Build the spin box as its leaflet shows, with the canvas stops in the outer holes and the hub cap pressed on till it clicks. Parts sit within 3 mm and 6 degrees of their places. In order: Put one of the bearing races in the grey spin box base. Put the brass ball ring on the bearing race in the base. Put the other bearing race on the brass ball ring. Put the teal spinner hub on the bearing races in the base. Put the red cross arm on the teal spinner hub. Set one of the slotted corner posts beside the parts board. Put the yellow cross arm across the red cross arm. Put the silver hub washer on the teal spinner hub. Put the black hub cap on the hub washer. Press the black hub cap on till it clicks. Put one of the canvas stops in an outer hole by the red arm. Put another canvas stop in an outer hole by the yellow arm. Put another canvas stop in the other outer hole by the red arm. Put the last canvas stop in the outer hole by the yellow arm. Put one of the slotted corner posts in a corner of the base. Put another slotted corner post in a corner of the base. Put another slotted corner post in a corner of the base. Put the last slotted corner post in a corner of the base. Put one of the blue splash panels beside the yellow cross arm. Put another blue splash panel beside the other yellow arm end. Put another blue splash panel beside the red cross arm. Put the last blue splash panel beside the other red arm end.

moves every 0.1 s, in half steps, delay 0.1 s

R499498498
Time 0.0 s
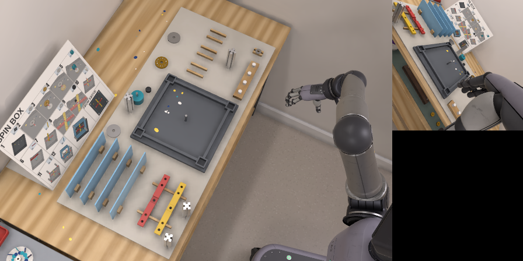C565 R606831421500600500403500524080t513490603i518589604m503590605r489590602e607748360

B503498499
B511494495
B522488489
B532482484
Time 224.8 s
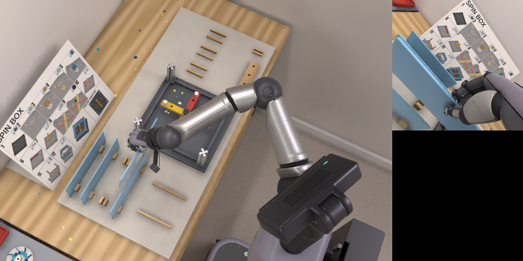C565 R479847391499600501411499545000t514535605i519546602m504546605r491534556e569784407

R625476558
R625480558
R625482558
R625486558502500499500
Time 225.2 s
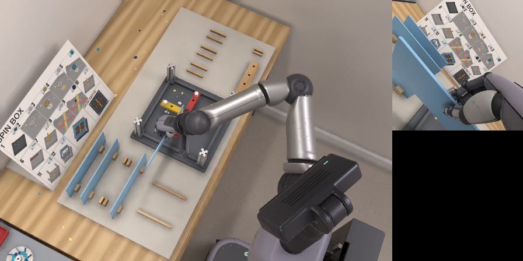C565 R500843401500600502411499545000t514534605i519546602m504546605r491534556e592790413

R625488558
R626492560502500496500
R626494560502500496500
R623502557e591618441
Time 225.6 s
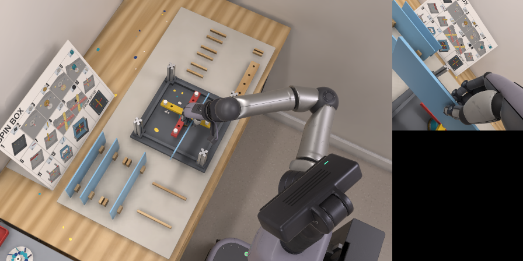C565 R520841411500600503411499545000t514534605i519546602m504546605r491534556e615807411

R614512555
R591522543
R565530531
R535524516
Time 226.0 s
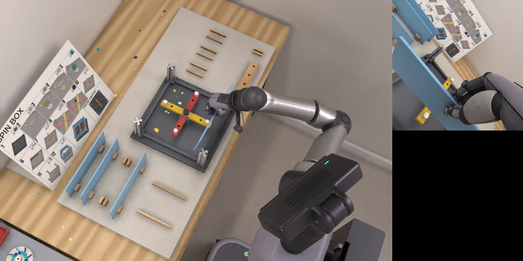C565 R539842420501600503410499545000t514534605i519546602m504546605r491534556e629825401

hold
R504504502
R500500500502502499500
hold
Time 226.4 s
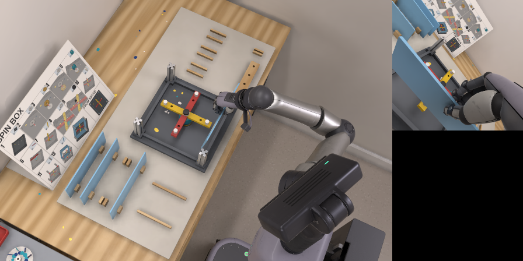C565 R543845422501600503411500545000t514534605i519546602m504546605r491534556e632829398

hold
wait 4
R496498498
hold
hold
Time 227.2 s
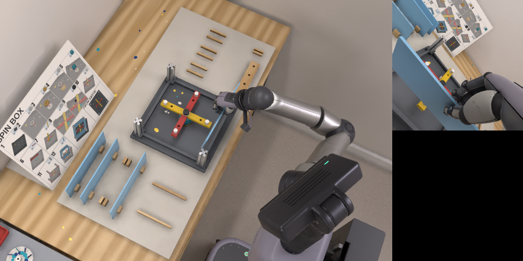C565 R543845422502600504411500545000t514534605i519546602m504546605r491534556e632829398

hold
hold
R498500501499498494500
R498502504496496489500
R496504505494496485500
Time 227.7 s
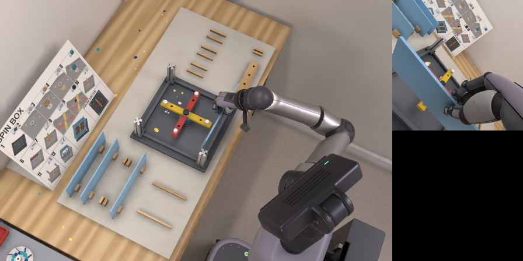C565 R543845422502600504411500545000t514534605i519546602m504546605r491534556e631828398

R494504506493496484500
R496504505493496484500
R496504505493498484500
R498506504
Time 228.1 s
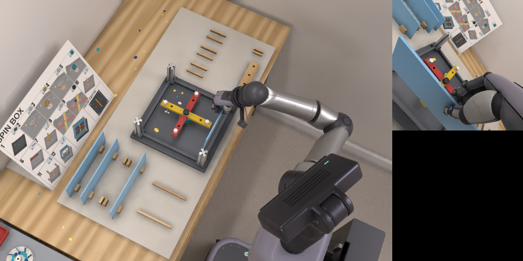C565 R543846423511599500410510543000t514534605i519546602m504546605r491534556e629824401

R498508501
R499510498
R499510498
R498510497
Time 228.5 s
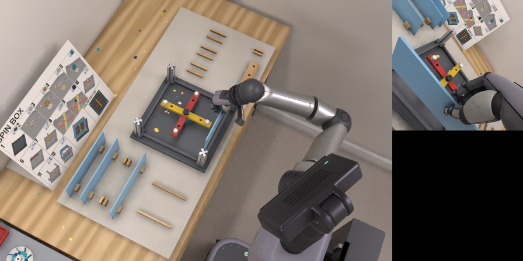C565 R543847424516599498411515542000t514534605i519546602m504546605r491534556e627822403

R497510495
R496506493500498500500
R496504493497498499500
R497504495
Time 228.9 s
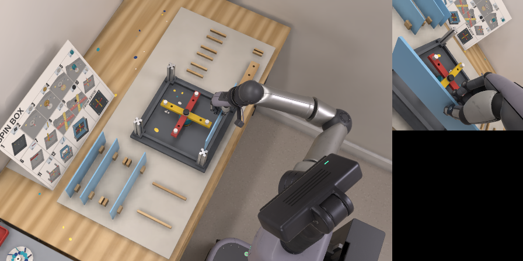C565 R543849424516599498411515542000t514534605i519546602m504546605r491534556e628822403

R499504498497500502500
R500506500497500502500
R501506502495500503500
R502508503
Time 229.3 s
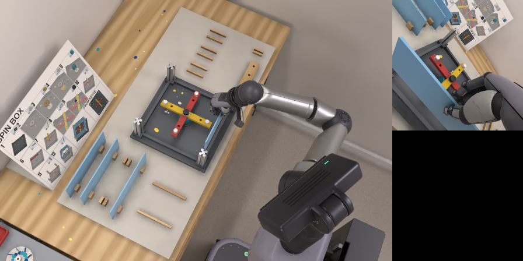C565 R543850423515599496410515541000t514534605i519546602m504546605r491534556e628822403

R502510503497500502500
hold
R500504500
hold
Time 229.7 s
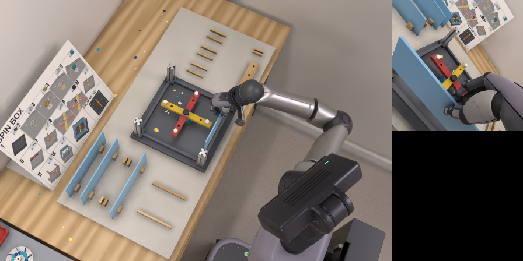C565 R543852424514599494410515541000t514534605i519546602m504546605r491534556e628823402

hold
hold
R499512498
R499528498
R502546499
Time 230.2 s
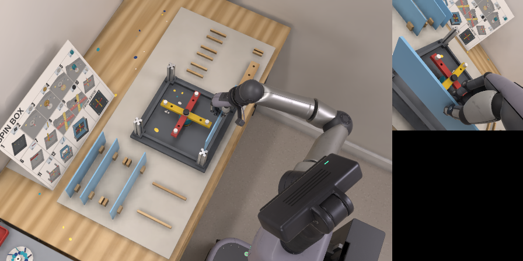C565 R543852424514599494410515541000t514534605i519546602m504546605r491534556e629823402

R502556499500502500500
R502564499
R499564498
R499562498e505512492
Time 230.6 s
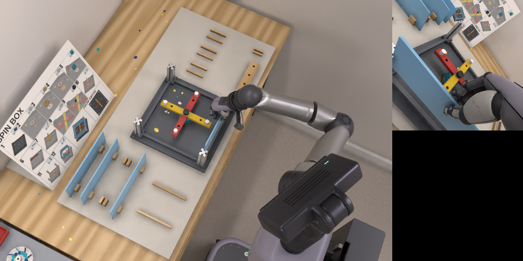C565 R543861424514599494410515541000t514534605i519546602m504546605r491534556e630824400

R499554498
R499538498
R501522497
R501510497
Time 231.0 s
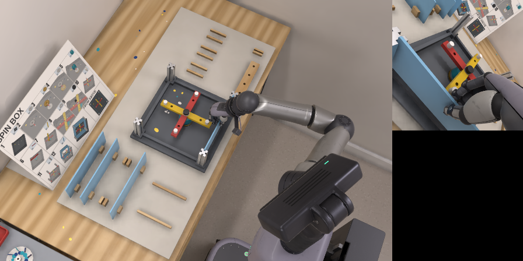C565 R543870424514599494410516542000t514534605i519546602m504546605r491534556e630826400

hold
R499500498
hold
hold
Rt500508497i499495498m499500500
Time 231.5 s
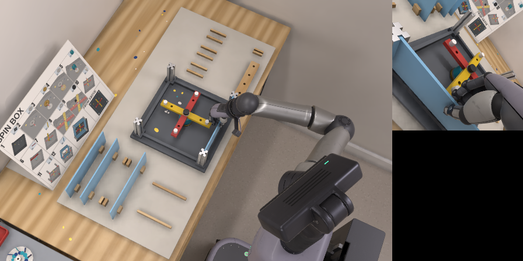C565 R543872424514599494410515542000t514534605i519546602m504546605r491534556e631826399

R499496498t500501500i500499500m500499500
R499494498t500498500i500501500m500501500
R499490498t500497500i500503500m500502500
R499478498t500497500i500504500m500504500
